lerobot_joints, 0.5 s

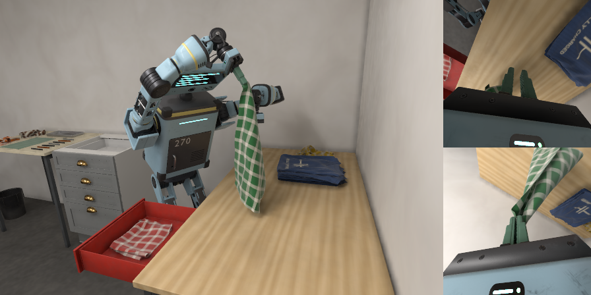R joints 153 5 -78 64 94 -95 -8, 528 26 1379, 56 16 -81, -80 36 -48, 2. L joints 138 56 -94 129 111 -94 39, 361 224 1084, 1 0 -100, 56 83 0, 15. Torso joints 438. Base. Camera 1383 -716 1448, -78 56 -29, 60 80 -5
{"right_j1.pos": 152.8, "right_j2.pos": 5.0, "right_j3.pos": -78.4, "right_j4.pos": 64.4, "right_j5.pos": 94.3, "right_j6.pos": -95.1, "right_j7.pos": -7.8, "right_grip.pos": 2, "left_j1.pos": 137.9, "left_j2.pos": 55.7, "left_j3.pos": -94.2, "left_j4.pos": 129.2, "left_j5.pos": 111.0, "left_j6.pos": -93.6, "left_j7.pos": 39.3, "left_grip.pos": 14, "t1.pos": 438.4, "forward.pos": 0.0, "left.pos": 0.0, "turn_left.pos": 0.0}

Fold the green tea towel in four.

{"right_j1.pos": 148.0, "right_j2.pos": 7.0, "right_j3.pos": -80.3, "right_j4.pos": 66.3, "right_j5.pos": 91.1, "right_j6.pos": -89.7, "right_j7.pos": -10.1, "right_grip.pos": 0, "left_j1.pos": 137.9, "left_j2.pos": 55.7, "left_j3.pos": -94.2, "left_j4.pos": 129.2, "left_j5.pos": 111.0, "left_j6.pos": -93.6, "left_j7.pos": 39.3, "left_grip.pos": 14, "t1.pos": 438.5, "forward.pos": 0.0, "left.pos": 0.0, "turn_left.pos": 0.0}
